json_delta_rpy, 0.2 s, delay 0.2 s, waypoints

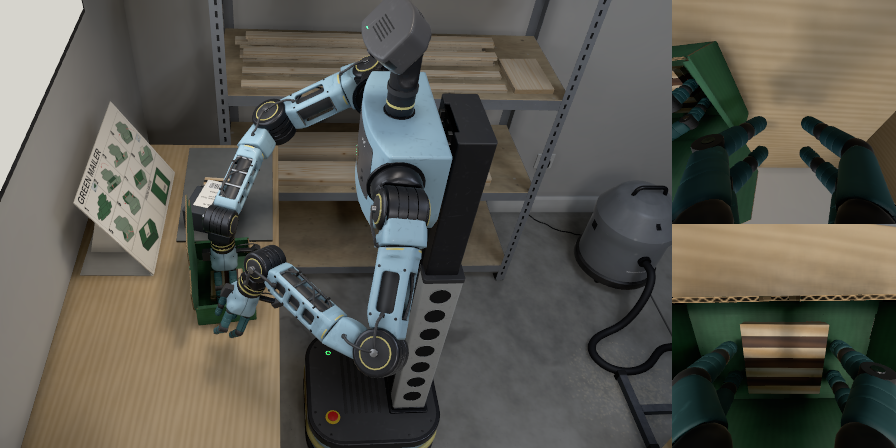R 447 36 30, 0 0 -100, -10 100 0, 96, tips 18 -56 131, 19 56 131, -19 56 131, -19 -56 132. L 432 238 125, 42 0 -91, 0 100 0, 35, tips 19 25 131, 19 -26 131, -19 -25 131, -19 26 131. Base. Camera 320 1122 1324, -10 -70 -70, -100 7 6

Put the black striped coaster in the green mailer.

{"right": {"position": {"x": 2.5, "y": -14.8, "z": 51.4}, "rotation": {"roll": -0.1, "pitch": 0.1, "yaw": -6.0}, "grip": 0.92, "thumb": {"thumb_x": 0.0, "thumb_y": -3.0, "thumb_z": 1.0}, "index": {"index_x": 0.0, "index_y": 4.0, "index_z": 0.0}, "middle": {"middle_x": 0.0, "middle_y": 4.0, "middle_z": 0.0}, "ring": {"ring_x": 0.0, "ring_y": -4.0, "ring_z": 0.0}}, "left": {"position": {"x": 0.1, "y": -0.5, "z": 0.0}, "rotation": {"roll": 0.1, "pitch": 0.3, "yaw": 0.3}, "thumb": {"thumb_x": 0.0, "thumb_y": 0.2, "thumb_z": 0.0}, "index": {"index_x": 0.0, "index_y": 0.6, "index_z": -0.1}, "middle": {"middle_x": 0.0, "middle_y": 0.5, "middle_z": -0.1}, "ring": {"ring_x": 0.0, "ring_y": 0.1, "ring_z": -0.1}}, "base": {"forward": -0.1, "left": -0.6, "turn_left": 0.0}}
